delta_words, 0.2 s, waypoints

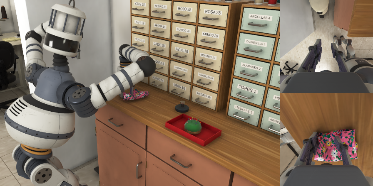R -72 581 1341, 0 100 0, 91 0 42, 51. L -372 431 1544, 0 100 0, 68 0 -73, 30. Camera 1462, 0 40 92, 100 0 0

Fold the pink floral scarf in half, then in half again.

R right 2 down 2 tipnear 1 close 5 L right 0
